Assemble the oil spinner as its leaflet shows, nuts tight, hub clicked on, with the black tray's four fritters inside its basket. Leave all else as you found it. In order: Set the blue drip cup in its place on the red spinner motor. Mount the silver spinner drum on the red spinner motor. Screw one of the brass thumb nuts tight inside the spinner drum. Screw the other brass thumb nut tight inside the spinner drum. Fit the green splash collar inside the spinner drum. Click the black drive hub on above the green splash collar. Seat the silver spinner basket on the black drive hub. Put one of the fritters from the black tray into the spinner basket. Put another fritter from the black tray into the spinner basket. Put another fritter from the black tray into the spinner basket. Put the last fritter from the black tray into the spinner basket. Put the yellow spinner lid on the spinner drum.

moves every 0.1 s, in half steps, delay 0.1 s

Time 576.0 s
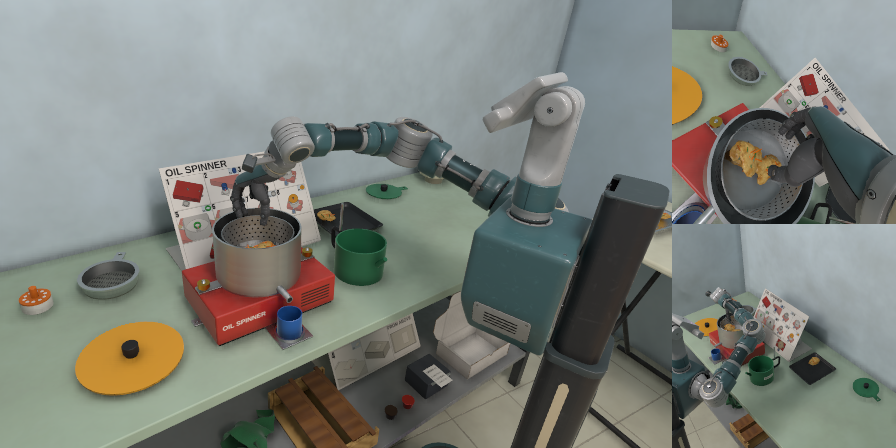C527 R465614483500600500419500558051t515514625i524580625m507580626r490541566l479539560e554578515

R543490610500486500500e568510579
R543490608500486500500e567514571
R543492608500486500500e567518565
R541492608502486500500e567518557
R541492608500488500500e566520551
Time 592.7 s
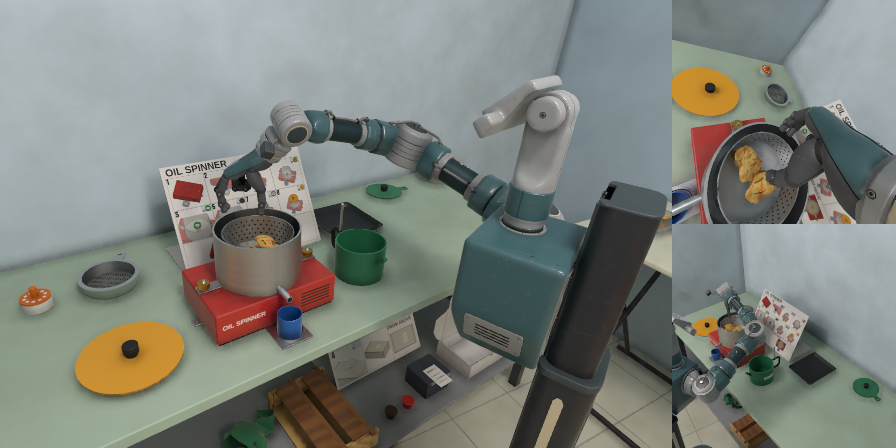C527 R457609475500600500401500517065t515506625i524586626m506586626r490541566l479539560e553580514

B501564499
B500567498
B500568498
B500567498
B500564499
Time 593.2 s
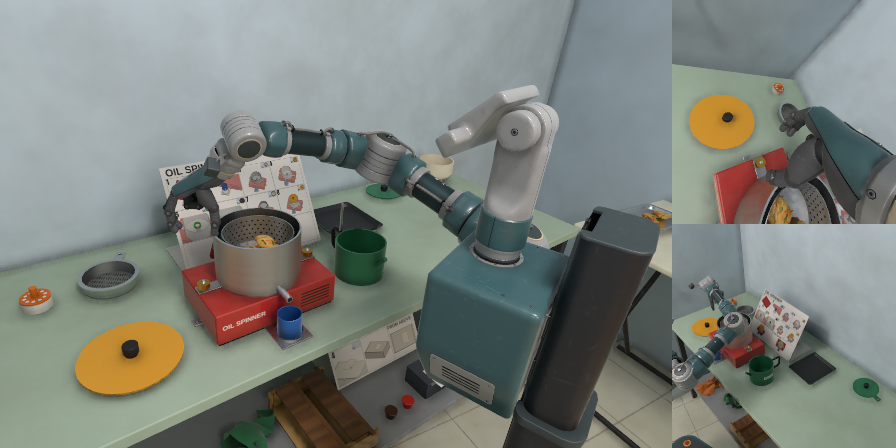C527 R438609450500600500402500518065t515506625i524586626m506586626r490541566l479539560e534580489

B501559498
B501552499
B501544499
B500534499
B500523499
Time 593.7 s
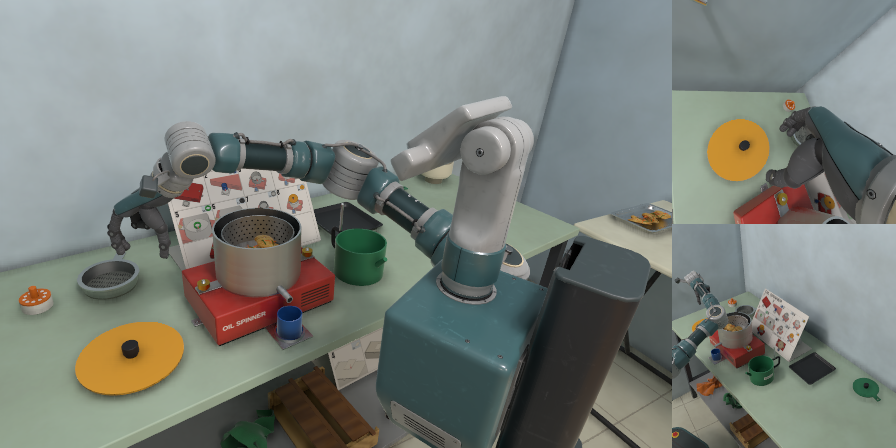C527 R421609429500600500402500518065t515506625i524586626m506586626r490541566l479539560e517580466

B500512499
hold
hold
hold
hold
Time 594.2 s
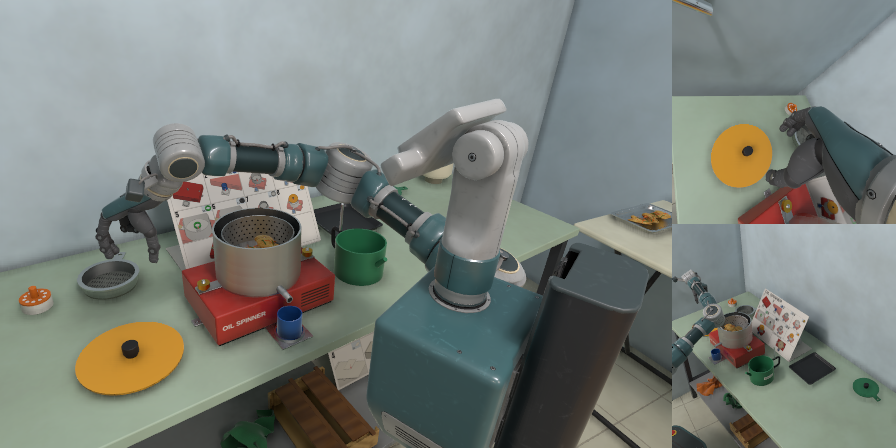C527 R419609426500600500402500518065t515506625i524586626m506586626r490541566l479539560e513580462

hold
R494518496500510500500t500503500i500498500m500496500
R490538498500522500500t500504500i500497500m500495500
R484558499500532500500t500504500i500497500m500495500
R480566501502538500500t500504500i500496500m500496500
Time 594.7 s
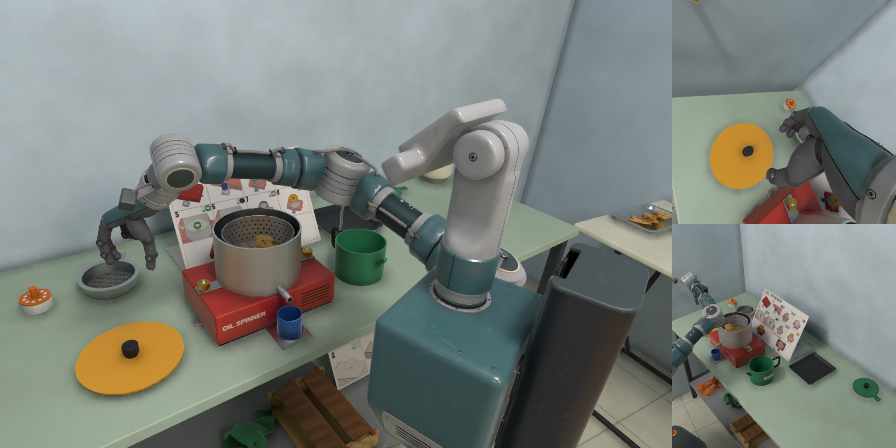C527 R417614426500600500404500528059t515509625i524584626m506583626r490541566l479539560e512581461

R478572501502540500500t500504500i500496500
R478574499500542500500
R480572499500542500500t500503500m500498500e468526465
R480572501502542500500t500507499i499497499m500496499r500500498l500500498e468528461
R480572501502540502500t500501500i500498500m500499500r500499500l500499500e466536459
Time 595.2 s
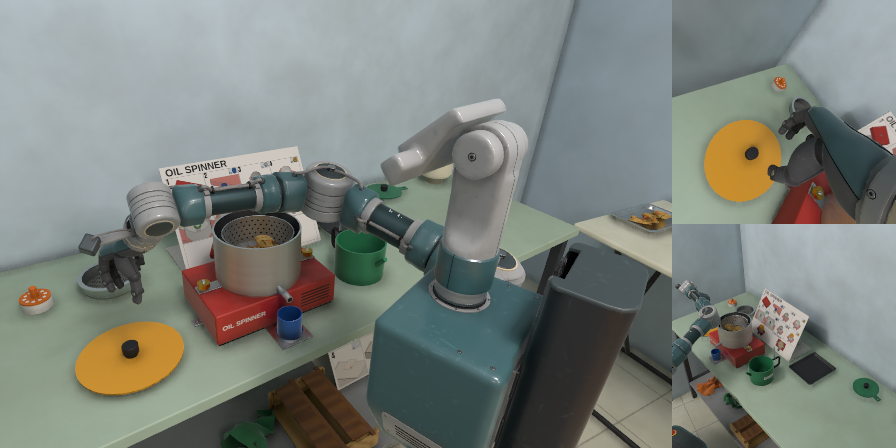C527 R412632427500600500420501560051t516514625i524580626m506579626r490541566l479539560e505588454

R482574499500540500500t499499500i500500499m500501500r500500501e468556459
R488572499500536500500i500501500l500500501
R494566498500530500500i500501500
R498552498502518500500
R500536498
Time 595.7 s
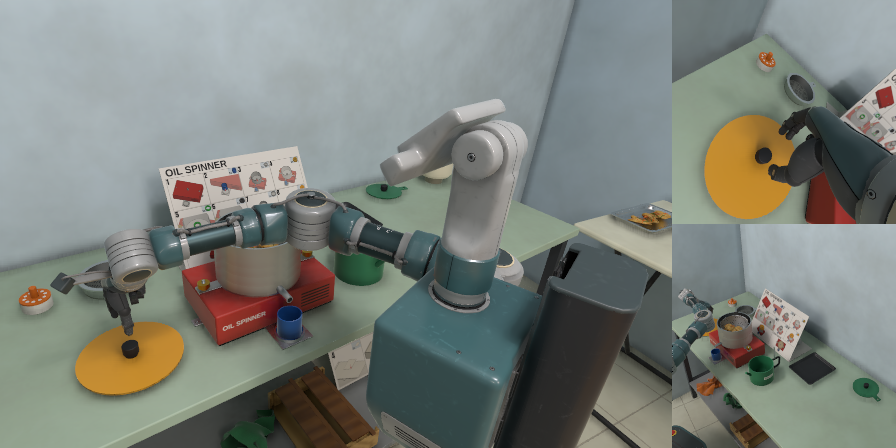C527 R408650427500600499442501581050t515514625i524579625m506579625r490540566l479539560e498599445

R502520500
hold
hold
R502500498
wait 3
R502498500
hold
R502498502
hold
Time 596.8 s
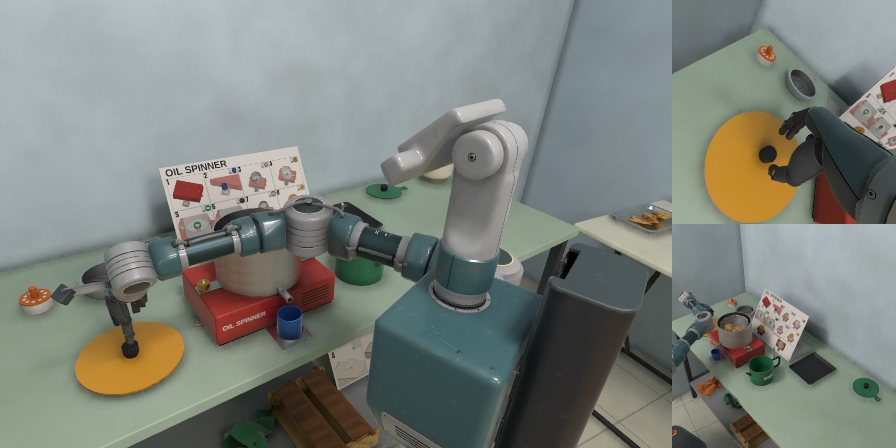C527 R408654427501600500443500582050t515514625i524579625m506579625r490541566l479539560e497602444

hold
hold
R504516498500500502500e500520504
R504532500e502536504
R504550500e502544502
R502552500
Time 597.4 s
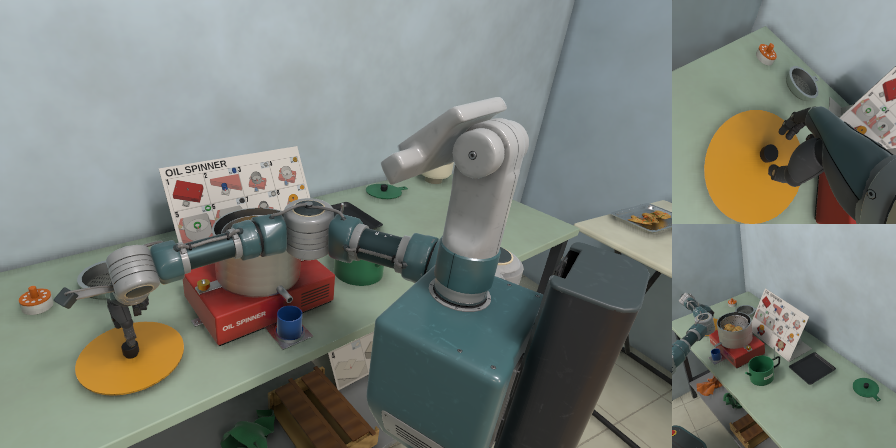C527 R408657427500600500443500582050t515514625i524579625m506579625r490541566l479539560e498605445

R502544498
R502532498
R502516500
R502506500
hold
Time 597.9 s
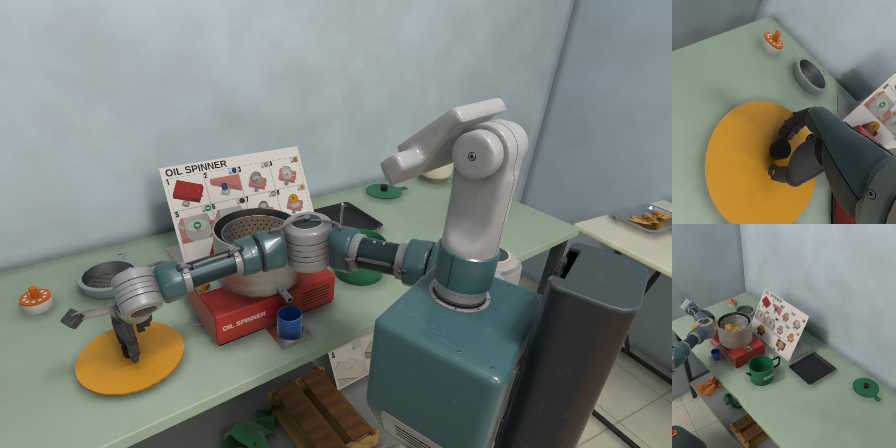C527 R408667427500600500443500582050t515514625i524579625m506579625r490541566l479539560e498611444

hold
hold
Rt500506500i500494500m500494500
Rt500512500i500489500m500489500
Rt500512500i500488500m500488500
Rt500512500i500488500m500488500
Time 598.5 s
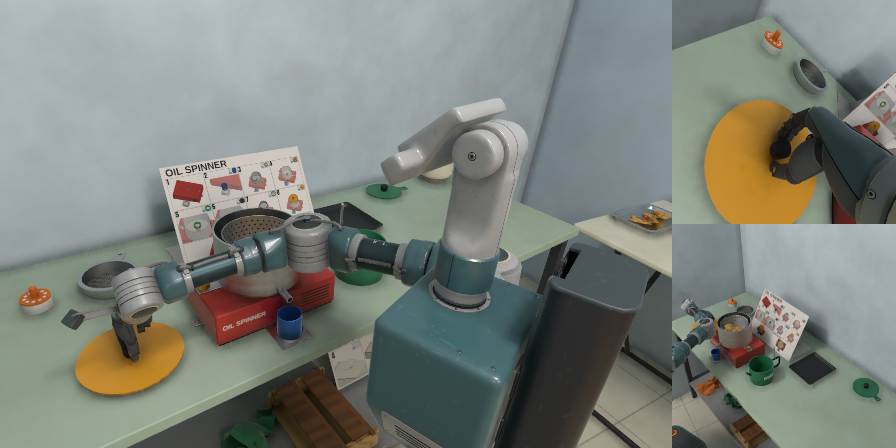C527 R408667428500600500443500582035t515521625i524572625m506572626r490541566l479539560e498611444

Rt500501500i500499500m500499500
Rt501506498i499498499m500498498r500500498l500500499
Rt501513496i499495498m500495497r500500497l500500497
Rt502517495i499492498m499493497l501500497
R502490498t501515496r500500497
R502476498t501515496i499491498m499491498r500500497l501501498
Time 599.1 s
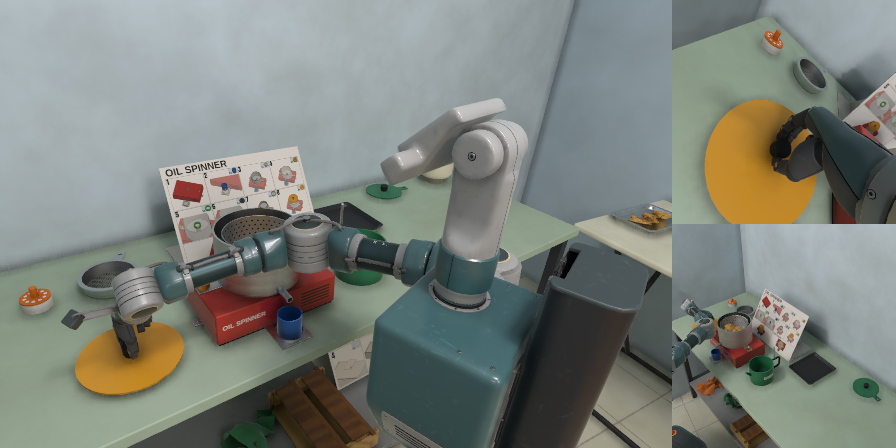C527 R408667428500600500443500582025t515527624i524567625m506567625r490540564l479539557e498611444

R502458500l501500498
R502442500r500500497l500500498
R504424502t501516496r500500497l500500498
R506408504
R510396510r500501497l500501498e511440512
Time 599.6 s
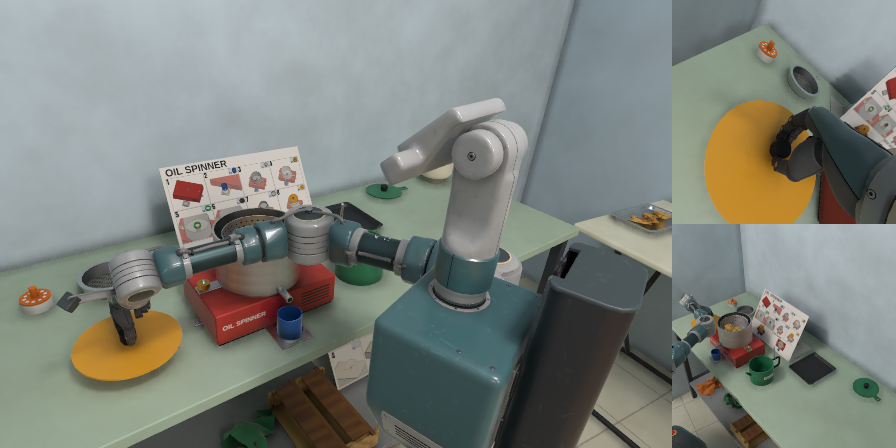C527 R409656428500600500443500582024t515527624i524567625m506566625r490540560l479540554e498606445

R517390515
R523390521
R529392527r499501499l500501499e521444523
R536398536e533430531
R544404544e540432536
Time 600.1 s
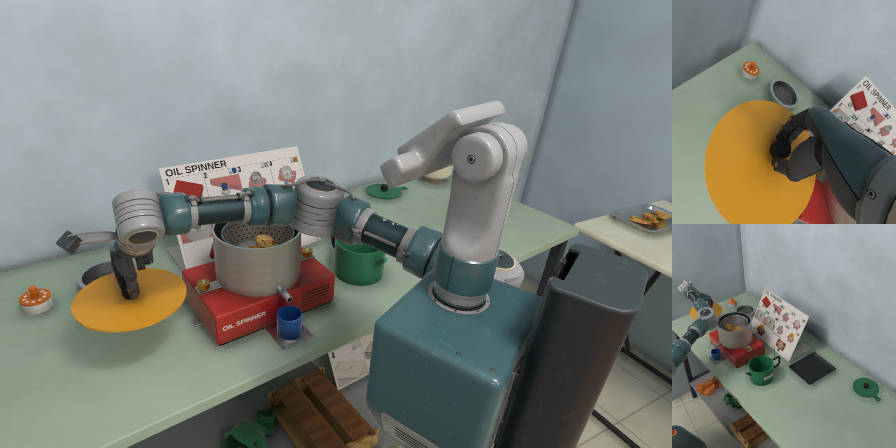C527 R413630432500600500442500582024t515527624i524567625m506566626r490541557l479541552e502592450

R552416554r500501499l500501499e548450546
R561428561e552468554
R567444569e563478561
R573458573e567486563
R575470577e575494565
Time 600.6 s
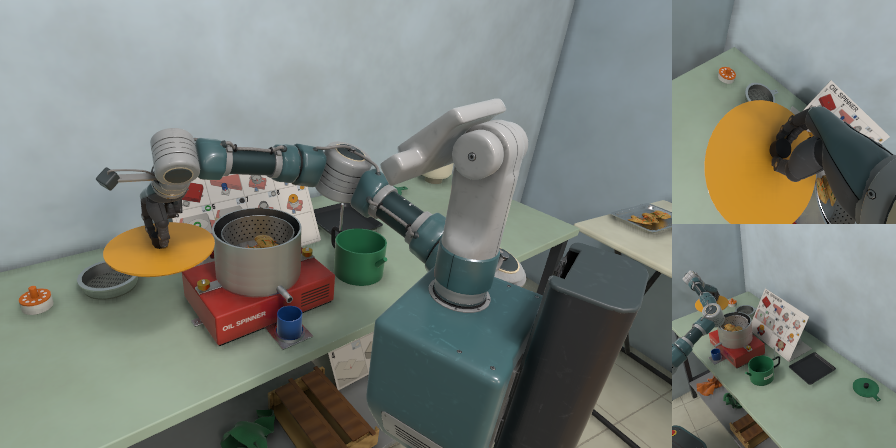C527 R426610447499600500442500582024t515527624i524567625m506566626r490543556l478542551e515579463

R577478579e577502563
R577486577e579506559
R577490577e582510554
R577490579e582510548
R577490579e584512542
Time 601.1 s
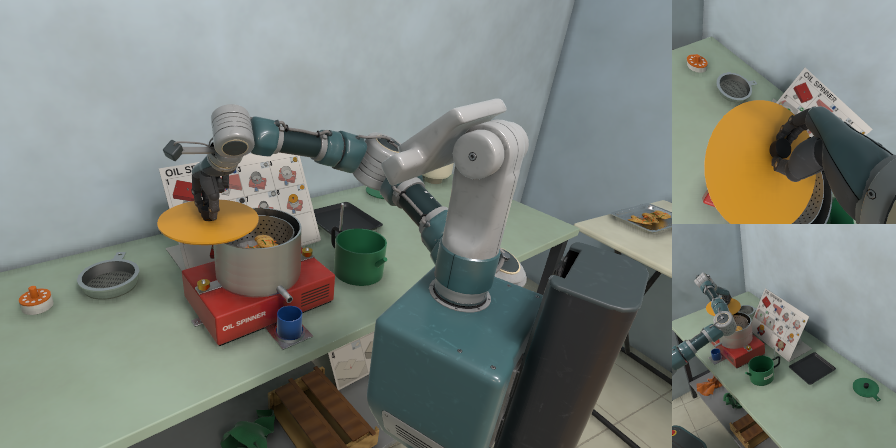C527 R446605467499600500442500582024t515527624i524567625m506566626r490543556l478542551e535579478

R575492577e584514536
R573496573e579516531
R565500563
R552508552
R536516534
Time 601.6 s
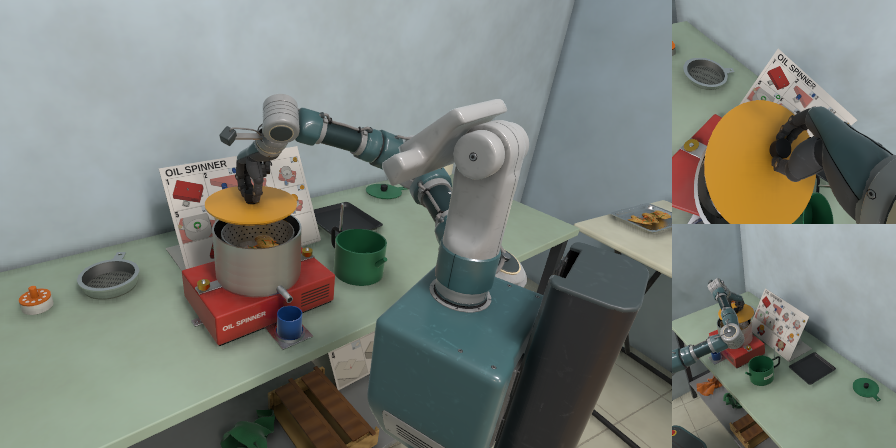C527 R465604486499600500442500582024t515527624i524567625m506566625r490543556l478542551e555583487

R519522517
R506518504
R502510498
hold
hold
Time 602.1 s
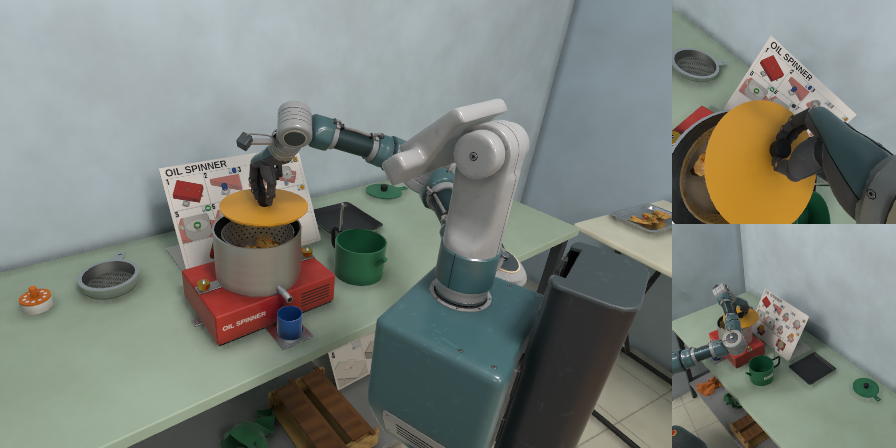C527 R469609492500600500442500582024t515527624i524567625m506566626r490543556l478542551e561586489

hold
hold
R500498496
R498498494t500515496i499491498m501492497
hold
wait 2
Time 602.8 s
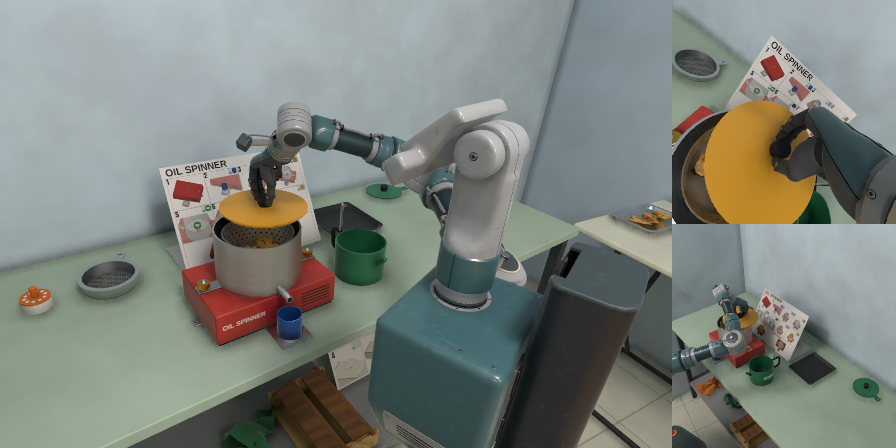C527 R469609491500600500442500582024t514527624i524566626m507566625r490543556l478542551e561586489

R497500480
R490502460502500500500
R486506445504500498500
R486508445
R490516460e486498497
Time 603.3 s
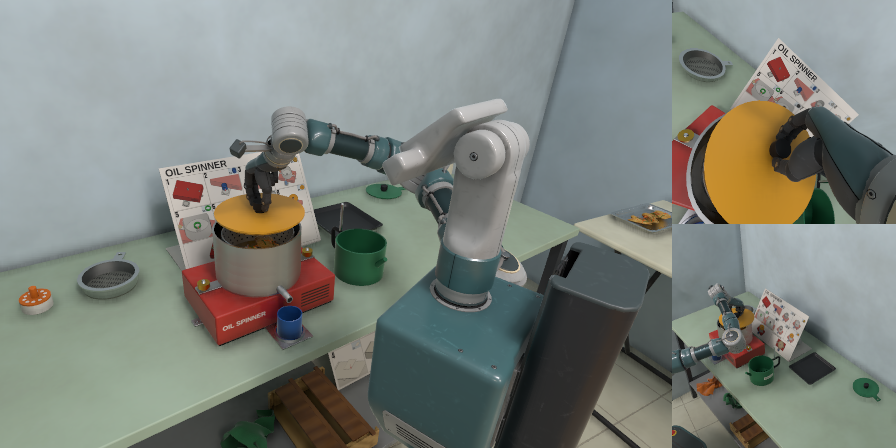C527 R467610484500600501442499582024t514527624i524566626m507566625r490543556l478542551e558586489

R497520478
R502514492
hold
Rt502516496r500501500
hold
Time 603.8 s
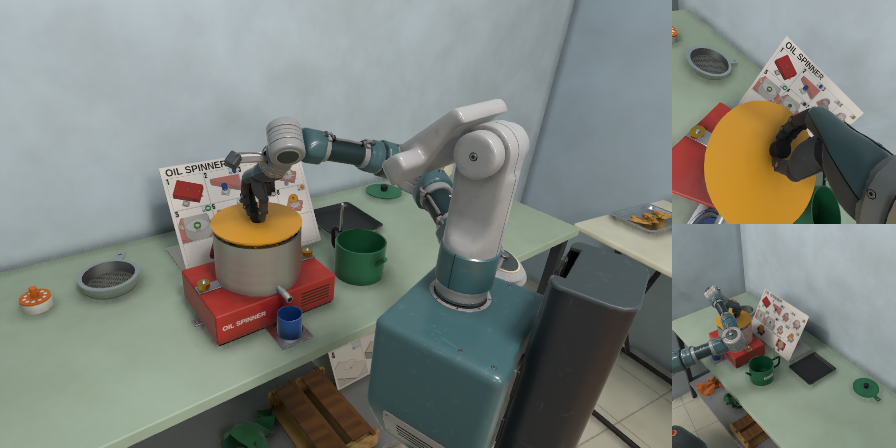C527 R466614480501600501443499582024t514527624i524566626m507566625r490543556l478542551e556586488

hold
R500500498
R500504498
R500508498
R500508496
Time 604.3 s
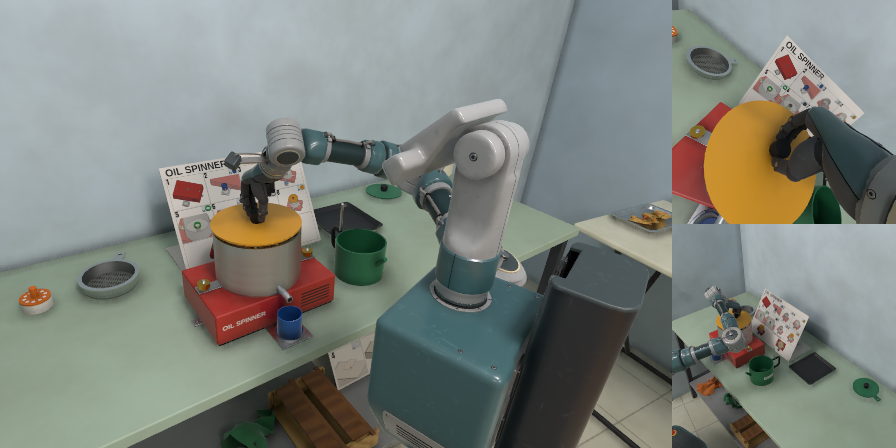C527 R466614481501600501443499582024t515527624i524566626m507566625r490543556l478542551e556586488

R500508496
R502510496
R500510496
R500512496
hold
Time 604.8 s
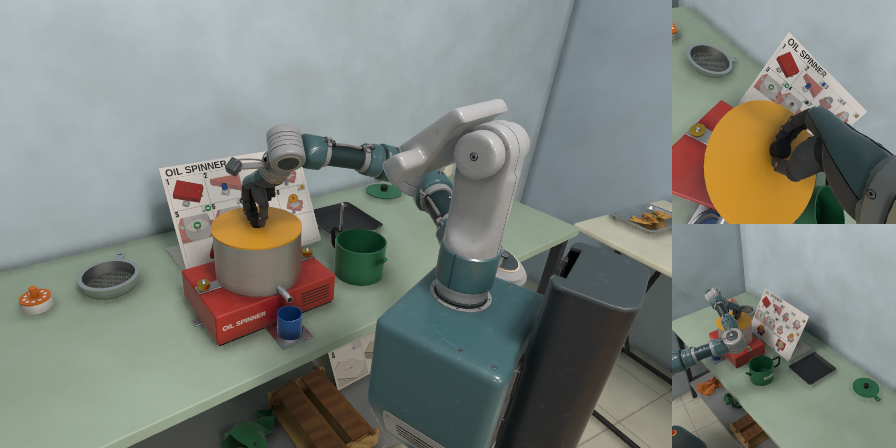C527 R466617480500600502443499582024t514526624i524566625m507566625r490543556l478542551e556587489

R500498498
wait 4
Rt503516496
Rt502512497i499494498m499495498
Rt501503499i500498499m500498499
Rt500499500i500501500m500501500
Rt500499500i500501500m500501500
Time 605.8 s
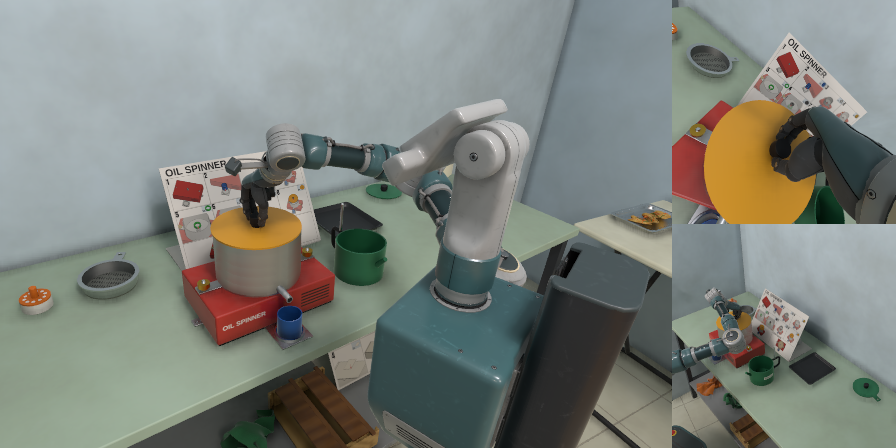C527 R466617481501600501442499582026t515526624i524567625m507566625r490543556l478542551e556588489

Rt500498500i500502500m500502500
Rt500498500i500502500m500502500
Rt500494500i500507500m500507500r500499502l500499501
Rt500490500i499511500m500511500r500498503l500498504
Rt501486500i499514500m500515500r500496505l501498506
Rt501490500r500498506l501499503
Rm500506500r500500504l500500502
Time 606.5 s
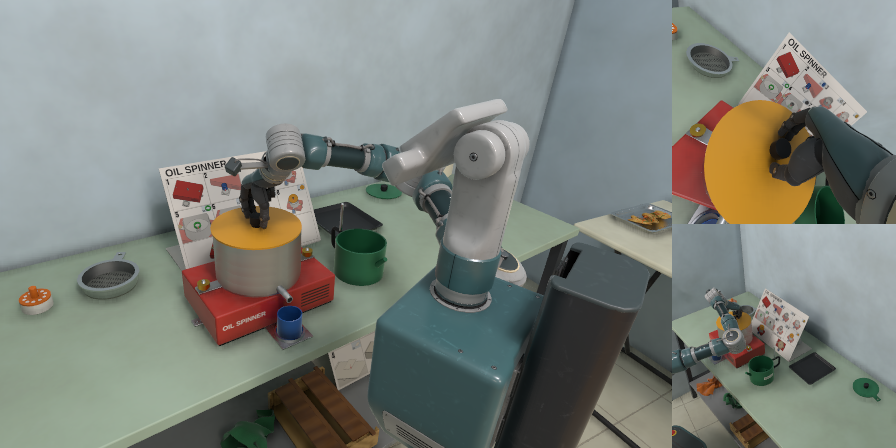C527 R466617481501600501443499582049t515515624i524579626m507579626r490541559l478540554e556588489

Rr500500502l500500502
Rr500500502
Rr500500502
Rr500500502l500500502
R502496498r500500502
R502492498
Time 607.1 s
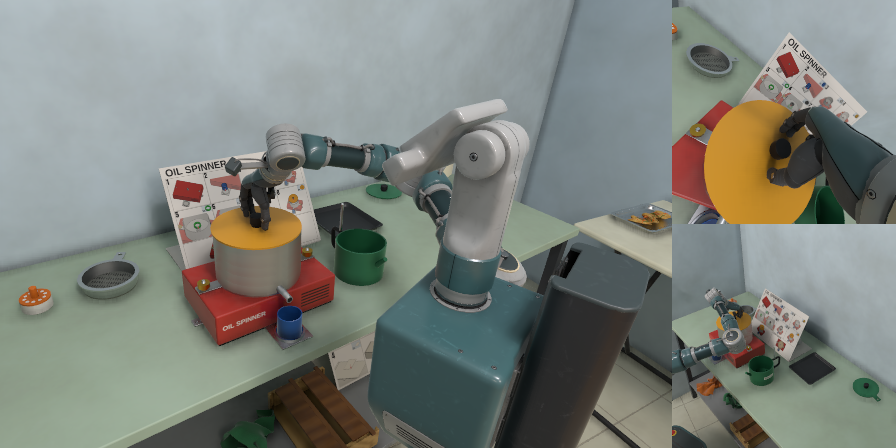C527 R466617481501600501443499582060t515509624i523584625m507585626r490540565l478540558e556588489

R500480498l501499501
R500468494
R507454488
R519446475
R538450452
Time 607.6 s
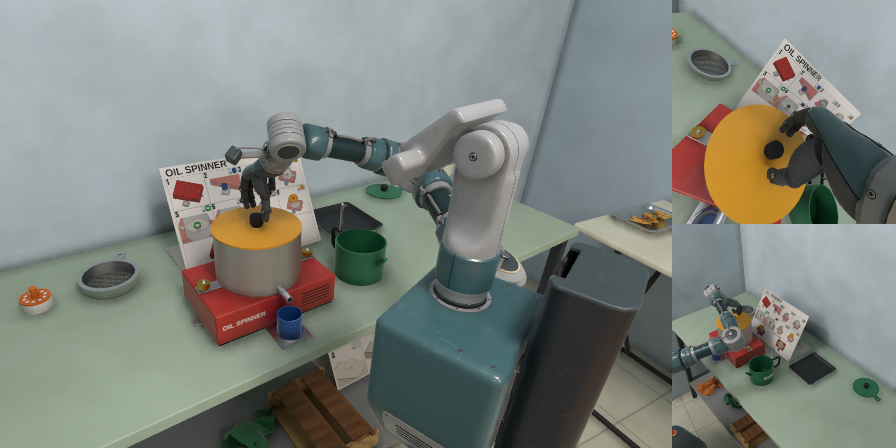C527 R467610480500600501443499582060t515509624i523584625m507585626r490540566l479539560e556585488

R553460432e518476497
R563470423e526462493
R563476423e538444488
R555482434e535446486
R546486444e529454485
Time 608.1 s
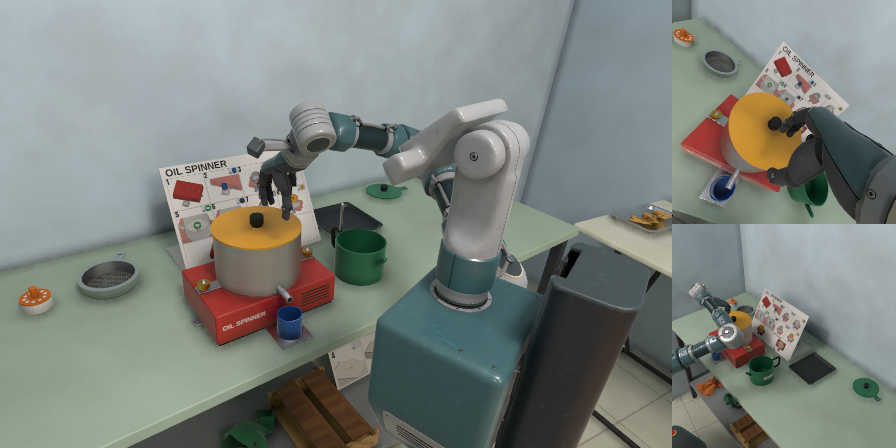C527 R481601463500600502442498582060t515509624i523584625m507585626r490540566l479539560e561576486

R532490459e523464487
R523494471e516478491
R511496483e508490496
R504498492
hold
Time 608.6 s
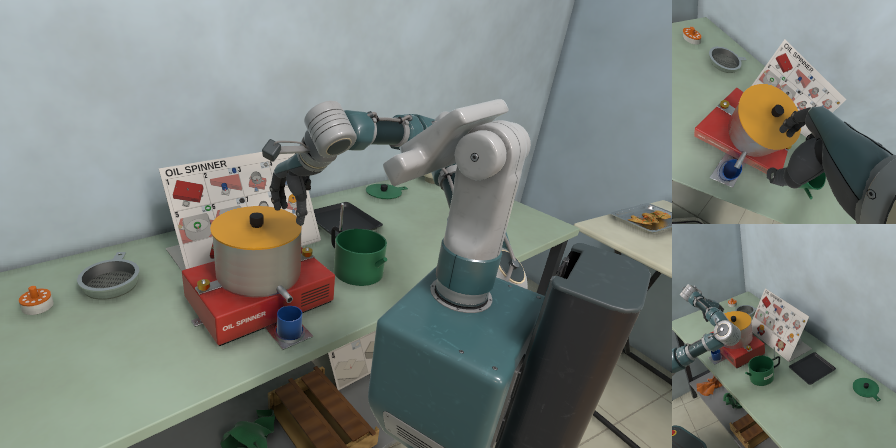C527 R487599456500600502443499582060t515509624i523584625m507585626r490540566l479539560e566568484

hold
R502500496
hold
hold
hold
hold
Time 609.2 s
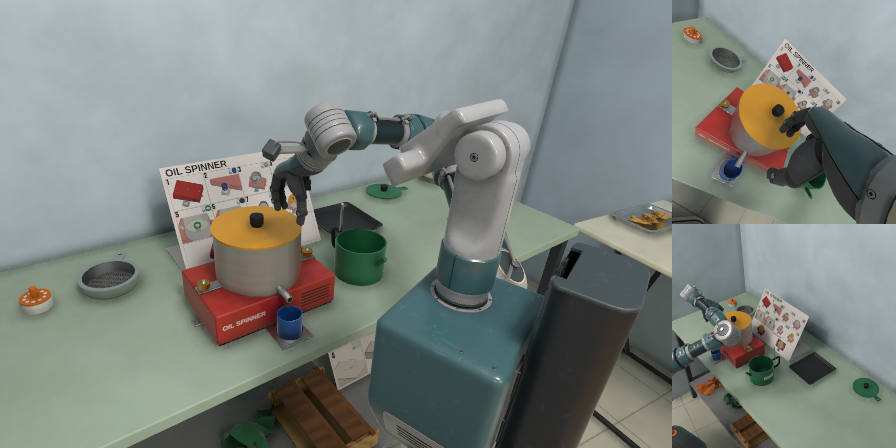C527 R487599456500600501442499582060t515509624i523584625m507585626r490540566l479539560e566568484

hold
R500498496
hold
hold
hold
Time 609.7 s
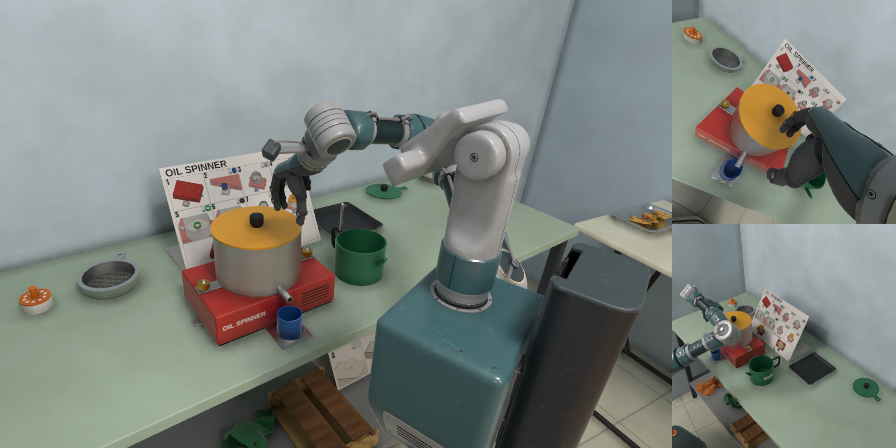C527 R487599456500600501442499582060t515509624i523584625m507585626r490540566l479539560e566568484

done
